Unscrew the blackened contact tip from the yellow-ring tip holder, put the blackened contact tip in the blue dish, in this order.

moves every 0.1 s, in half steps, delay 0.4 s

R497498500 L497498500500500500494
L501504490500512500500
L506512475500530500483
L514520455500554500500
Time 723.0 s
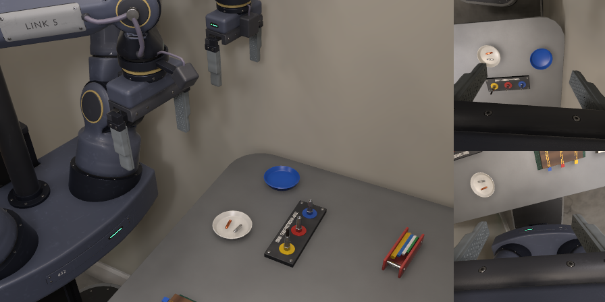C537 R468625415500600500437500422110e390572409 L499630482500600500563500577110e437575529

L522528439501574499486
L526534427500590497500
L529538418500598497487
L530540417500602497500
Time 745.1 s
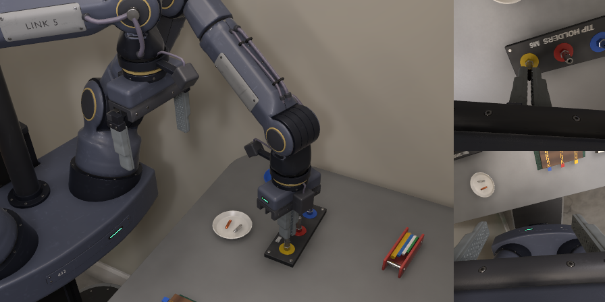C537 R468625415500600500437500422110e390571409 L521685426499600500572500570004e477584475

L499498499500388500500
L499498499500388500500
L499498499499388499500
L499498499499390499500
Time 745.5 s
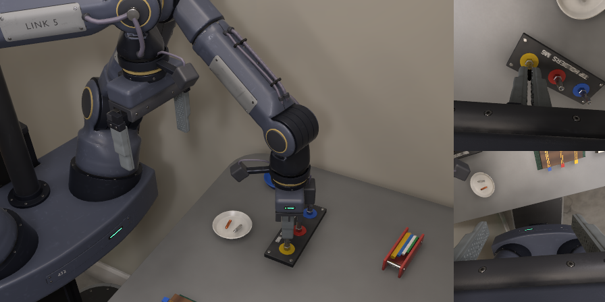C537 R468625415500600500437500422110e390571409 L520685426500600500487500599004e471583468

L499496499500388500500
L499496499500388500500
L499496499501388499500
L499496499501390499500
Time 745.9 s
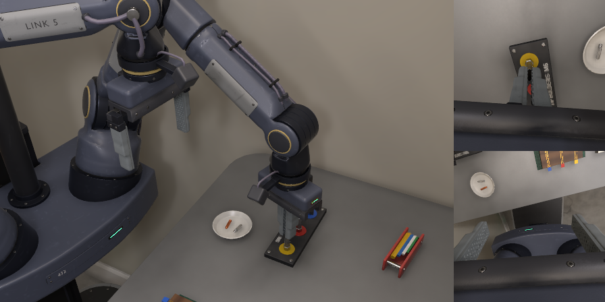C537 R468625415500600500437500422110e390571409 L521685426500600500425500566004e468583464

L499494499499388499500
L499494499499400499500
L499494499500412500500
L499494499500444500500
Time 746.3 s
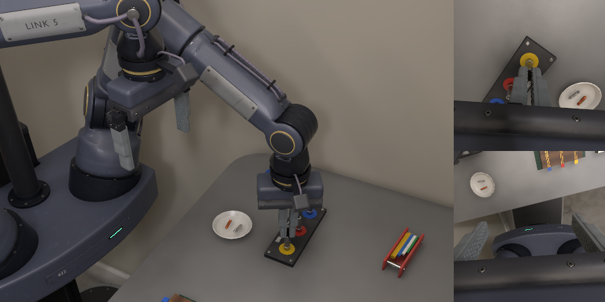C537 R468625415500600500437500422110e390571409 L521685426500600500402500478004e461584455

L499494499499474499500
hold
hold
L497498500500500500500
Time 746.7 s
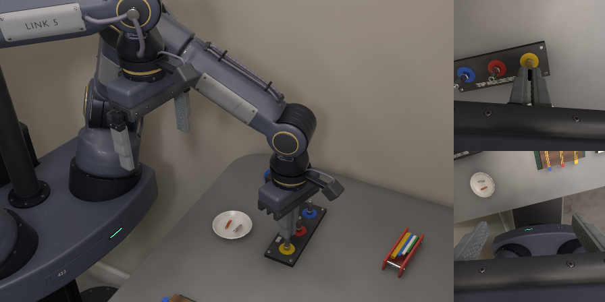C537 R468625415500600500437500422110e390571409 L521685426499600500433500426004e457587449

hold
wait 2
L497498500500502500510
L497498500500500500508
hold
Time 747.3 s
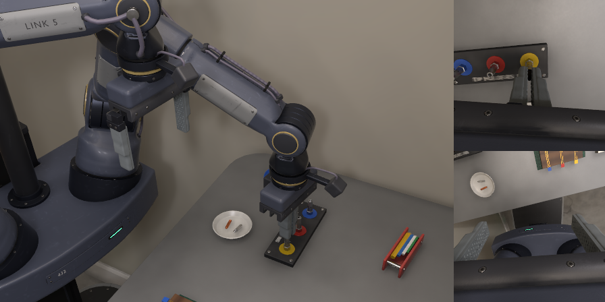C537 R468625415500600500437500422110e390571409 L521685426500600500435500424004e457587449

hold
L499498501500504500500
L499498501500528500500
L499496501500558500500
L499496501500584500500
L499496501500602500500
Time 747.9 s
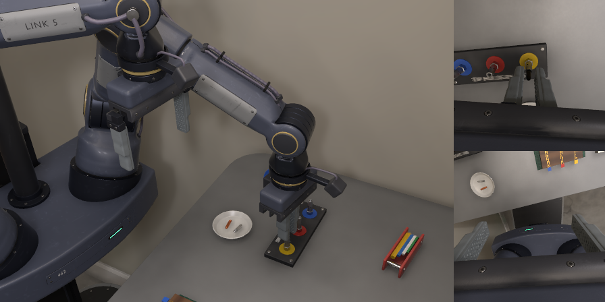C537 R468625414500600500437500422110e390571409 L520685425500600500435500424012e457587449

L500498500500608500500
L500500500500612500500
L499500501500612500500
L497498503500612500500
